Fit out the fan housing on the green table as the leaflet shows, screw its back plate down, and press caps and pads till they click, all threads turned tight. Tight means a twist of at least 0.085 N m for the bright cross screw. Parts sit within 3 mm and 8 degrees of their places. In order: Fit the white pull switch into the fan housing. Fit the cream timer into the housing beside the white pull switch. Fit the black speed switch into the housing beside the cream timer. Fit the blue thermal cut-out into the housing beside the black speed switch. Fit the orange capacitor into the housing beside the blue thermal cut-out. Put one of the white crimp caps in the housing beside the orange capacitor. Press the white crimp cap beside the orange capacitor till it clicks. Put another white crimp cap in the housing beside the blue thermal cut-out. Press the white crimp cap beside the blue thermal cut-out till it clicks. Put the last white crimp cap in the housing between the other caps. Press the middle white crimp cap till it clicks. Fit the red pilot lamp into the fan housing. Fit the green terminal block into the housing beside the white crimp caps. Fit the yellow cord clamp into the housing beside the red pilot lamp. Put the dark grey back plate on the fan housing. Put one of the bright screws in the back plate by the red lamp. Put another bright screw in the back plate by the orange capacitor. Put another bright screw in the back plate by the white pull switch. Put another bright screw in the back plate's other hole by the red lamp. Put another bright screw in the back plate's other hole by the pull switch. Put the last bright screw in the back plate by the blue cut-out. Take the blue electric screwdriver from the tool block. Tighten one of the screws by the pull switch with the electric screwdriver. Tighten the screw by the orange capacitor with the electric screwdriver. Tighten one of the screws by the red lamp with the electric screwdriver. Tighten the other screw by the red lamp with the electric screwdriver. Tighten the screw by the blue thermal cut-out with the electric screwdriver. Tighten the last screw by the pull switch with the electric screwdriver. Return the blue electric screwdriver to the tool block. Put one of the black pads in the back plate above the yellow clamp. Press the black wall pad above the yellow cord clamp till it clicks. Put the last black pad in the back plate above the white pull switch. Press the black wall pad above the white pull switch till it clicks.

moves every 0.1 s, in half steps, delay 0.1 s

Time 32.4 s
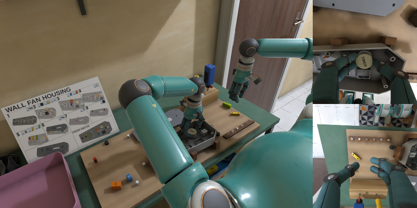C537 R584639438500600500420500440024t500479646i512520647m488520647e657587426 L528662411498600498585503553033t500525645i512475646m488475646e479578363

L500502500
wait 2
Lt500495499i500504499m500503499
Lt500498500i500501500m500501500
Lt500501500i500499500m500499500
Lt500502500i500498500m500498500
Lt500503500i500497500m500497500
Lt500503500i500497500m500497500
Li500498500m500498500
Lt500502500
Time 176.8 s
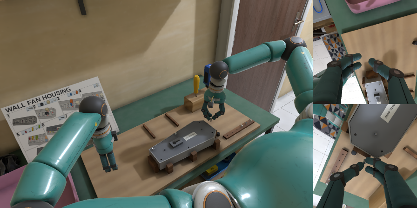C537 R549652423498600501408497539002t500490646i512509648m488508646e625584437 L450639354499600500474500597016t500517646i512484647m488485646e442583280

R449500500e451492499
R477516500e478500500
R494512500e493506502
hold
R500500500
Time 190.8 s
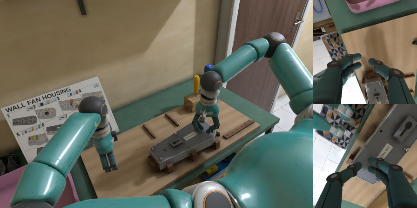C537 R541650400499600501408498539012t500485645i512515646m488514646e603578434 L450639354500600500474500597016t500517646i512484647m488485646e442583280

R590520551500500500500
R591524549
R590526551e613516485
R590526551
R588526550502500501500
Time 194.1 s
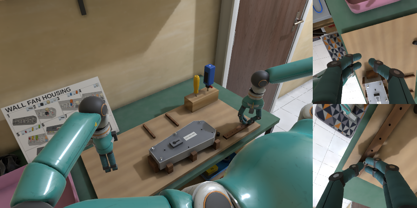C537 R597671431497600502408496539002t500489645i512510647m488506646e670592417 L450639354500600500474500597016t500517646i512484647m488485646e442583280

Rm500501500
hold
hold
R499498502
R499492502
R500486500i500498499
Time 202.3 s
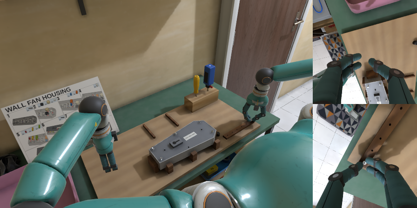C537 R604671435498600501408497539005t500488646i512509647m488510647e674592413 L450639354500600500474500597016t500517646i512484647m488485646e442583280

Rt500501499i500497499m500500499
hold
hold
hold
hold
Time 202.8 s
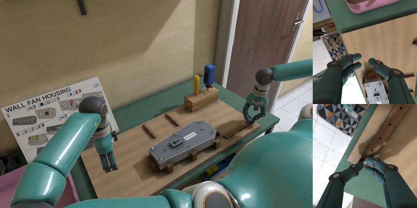C537 R604671435498600501408497539002t500488646i512509647m488507646e674592413 L450639354500600500474500597016t500517646i512484647m488485646e442583280

R500498500
R500492500
R500486500
R500480500
R497470501
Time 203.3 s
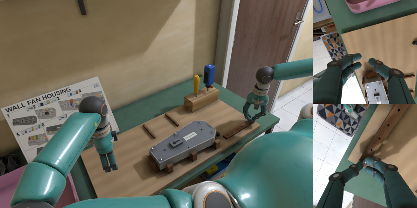C537 R604669435497600501408497539003t500488646i512508647m488508646e674591412 L450639354500600500474500597016t500517646i512484647m488485646e442583280

R493464497
R468466482
R441470465
R425472455
R418472450e433484554
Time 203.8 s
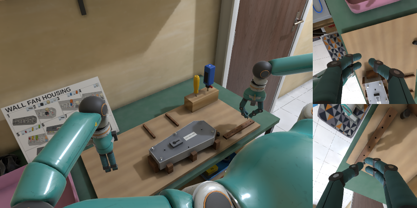C537 R595660430497600501408497539003t500488646i512508647m488508646e671590415 L450639354499600500474500597016t500517646i512484647m488485646e442583280

R416472451e425476553
R416472449
R416474449
R416474451
R416478451
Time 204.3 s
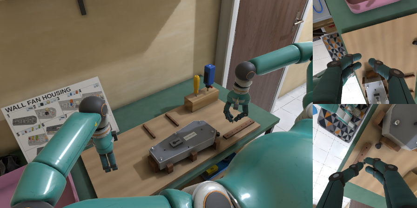C537 R574653418498600502408497539003t500488646i512508647m488508646e649585430 L450639354499600500474500597016t500517646i512484647m488485646e442583280

R415484449e393474522
R413492448
R413496448
R415500449
R415502449e389488488
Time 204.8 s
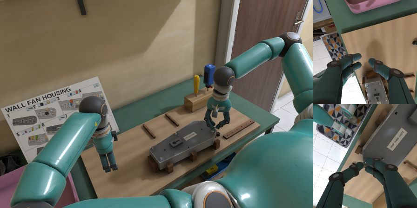C537 R548649403498600501408497539003t500488646i512508647m488508646e618579435 L450639354499600500474500597016t500517646i512484647m488485646e442583280

R413502448
R415502449
R421502453
R434504460
R458514476
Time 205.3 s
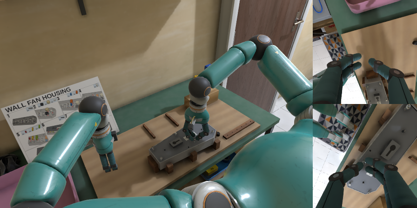C537 R527650390498600501408497539003t500488646i512508647m488508646e589578430 L450639354499600500474500597016t500517646i512484647m488485646e442583280

R481520489
R494514498
R500504500
hold
hold
hold
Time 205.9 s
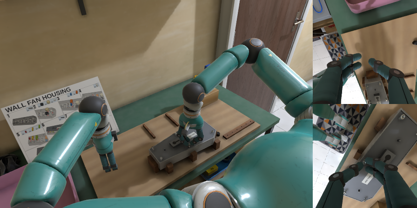C537 R521653387497600501408497539003t500488646i512508647m488508646e583580428 L450639354500600500474500597016t500517646i512484647m488485646e442583280

R497502501
R497504503
hold
R499504502
R500504500e501494498
R500506500
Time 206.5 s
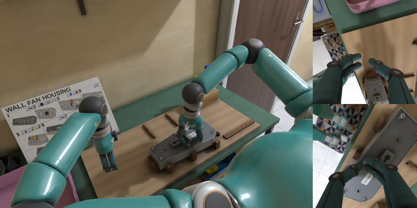C537 R521654387497600501408497539003t500488646i512508647m488508646e582580429 L450639354500600500474500597016t500517646i512484647m488485646e442583280

R500506500
R502508501
R501506503
R499504502
R500502500
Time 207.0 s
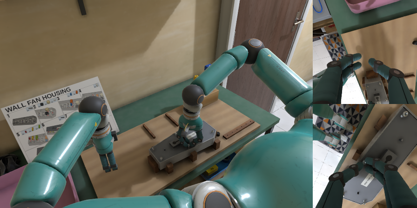C537 R521655387497600501408497539003t500488646i512508647m488508646e582580428 L450639354500600500474500597016t500517646i512484647m488485646e442583280

hold
hold
hold
R500502500t500501500i500499499
Rt500501500i500499500
R500502500t500498500i500502500m500502500
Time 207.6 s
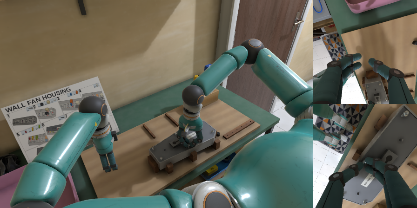C537 R521655387497600501408497539003t500488646i512508647m488508646e582581429 L450639354500600500474500597016t500517646i512484647m488485646e442583280

Rt500497500i500503500m500503500
Rt500495500i500504500m500505500
R500498500t500497500i500505500
R500486500m500504501
R500474500i500503499
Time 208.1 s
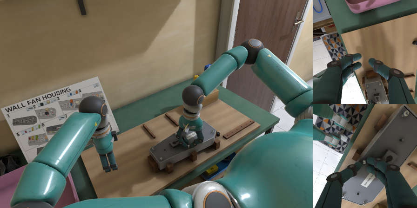C537 R521655387497600501408497539012t500484646i512513647m488512646e582581429 L450639354500600500474500597016t500517646i512484647m488485646e442583280

R500480500i500501499m500502500
R500492500m500501500
hold
hold
R502486505t500496500i500504500m500504500
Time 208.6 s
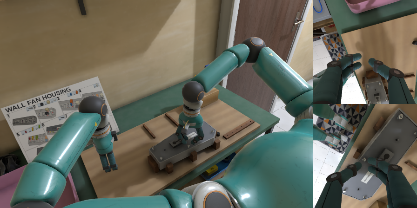C537 R521652387497600501408497539013t500484646i512515647m488514647e583579428 L450639354500600500474500597016t500517646i512484647m488485646e442583280

R505472515500502500500t500488500i500512500m500513500
R515464540500508500500t500480500i500520500m500521500
R526462563500512500500t500480500i500521500m500521500
R531458578498514499500
R533456583499516497500e566486512
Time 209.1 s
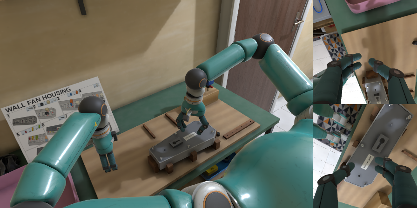C537 R525643398497600501411497545052t500464646i512534647m488534647e591577430 L450639354500600500474500597016t500517646i512484647m488485646e442583280

R532456585501516498500
R530454584501514498500
R533456583501514498500m500501500
R533456583500516500500
R532456585500516500500
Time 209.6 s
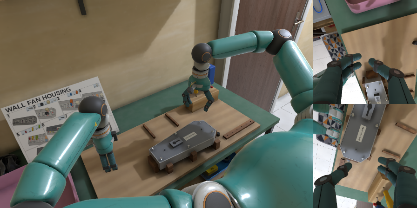C537 R534631421498600501418498557061t500461646i512539647m488538647e607575433 L450639354500600500474500597016t500517646i512484647m488485646e442583280

R532460587501516498500e535494498
R533466587501516498500e527494497
R535468590501516498500
R535474590501516498500
R535478590501516498500
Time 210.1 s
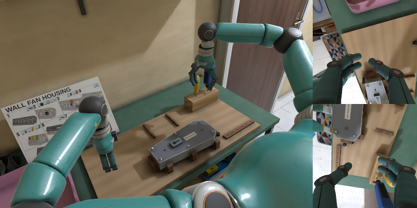C537 R544621445499600500428499569061t500460646i512539647m488539647e617574433 L450639354500600500474500597016t500517646i512484647m488485646e442583280

R536480592501516498500
R536480592501518498500
R535480590500518500500e489498500
R533480589502516501500e481496499
R533480587503514499500e470500501
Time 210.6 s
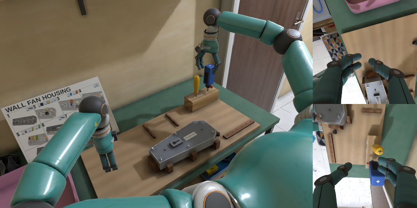C537 R554615470499600499440500580061t500460646i512539647m488539647e617576434 L450639354500600500474500597016t500517646i512484647m488485646e442583280

R530484580501514498500e461504500
R519500552501510498500
R509514527503504499500
R505512510503502499500
R501504503
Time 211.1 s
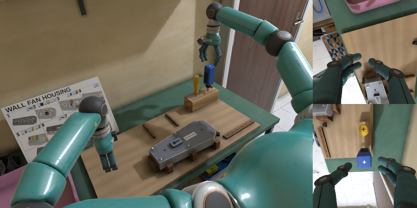C537 R560614485500600499447501585061t500460646i512539647m488539647e610577434 L450639354500600500474500597016t500517646i512484647m488485646e442583280

hold
hold
hold
R500516500
R500532500
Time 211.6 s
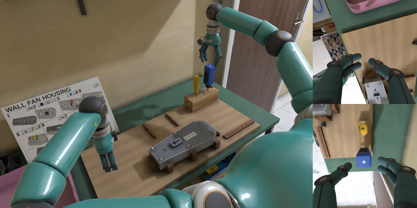C537 R559615485500600500447500585061t500460646i512539647m488539647e610577434 L450639354500600500474500597016t500517646i512484647m488485646e442583280

R503552499
R503566499
R503574499502500501500
R501574498e525522507
R501562498
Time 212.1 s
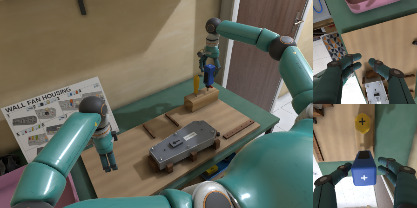C537 R560632485501600501447499585061t500460646i512539647m488539647e616583437 L450639354500600500474500597016t500517646i512484647m488485646e442583280

R501550498
R500538500
R500528500
R500514500
hold
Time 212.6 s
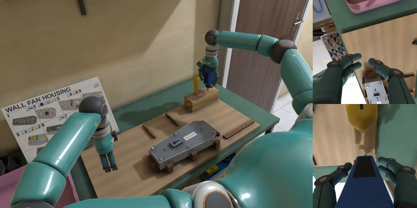C537 R560643484500600501447499585061t500460646i512539647m488539647e619588438 L450639354500600500474500597016t500517646i512484647m488485646e442583280

R500502500
hold
Rt500504500
Rt500505500
Rt500505500
Rt500506499
Rt500506499
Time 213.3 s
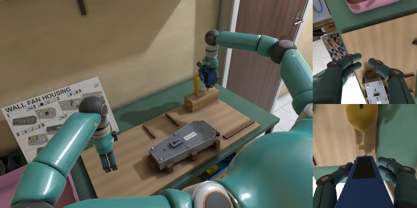C537 R560643484500600501447499585057t500464646i512539647m488539647e619588438 L450639354500600500474500597016t500517646i512484647m488485646e442583280

Rt500505500
Rt500505500
Rt500504500
Rt500505500
Rt500505499i500496500m500495500
Rt500516495i500486498m500486498
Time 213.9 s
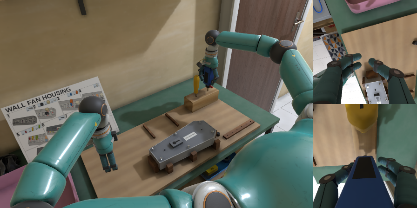C537 R560643484500600501447499585050t500472646i512539647m488539647e619588438 L450639354500600500474500597016t500517646i512484647m488485646e442583280

Rt500526489i500478495m500478495
Rt500529487i500479495m500480495
Rt500532486i500482496m500482496
Ri500483496
hold
Rt500530487
R499498502
R499486502
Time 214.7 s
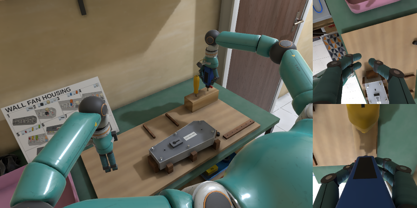C537 R560643484501600500447500585036t500476645i512529645m488529646e618588438 L450639354500600500474500597016t500517646i512484647m488485646e442583280

R499468504t500531486
R497448501
R497436501
R498432499
R496436494e489470489
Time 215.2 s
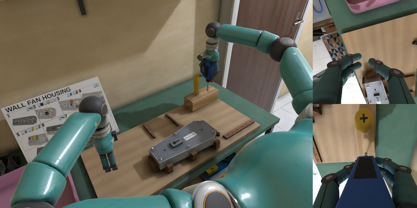C537 R560632484501600500447500585036t500476645i512529646m488529646e617585438 L450639354500600500474500597016t500517646i512484647m488485646e442583280

R489446472e500468487
R482458446
R474468422
R469472407
R466474402498500499500
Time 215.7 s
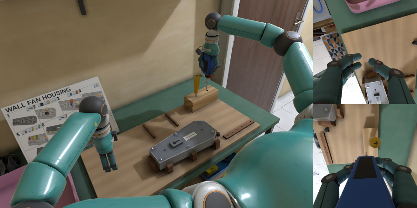C537 R555621471500600501447499585036t500477645i512529646m488529646e618578435 L450639354500600500474500597016t500517646i512484647m488485646e442583280

R467476400
R465488399e498478489
R465498399e493478489
R467508400e488486493
R467514400497498501500e482490496
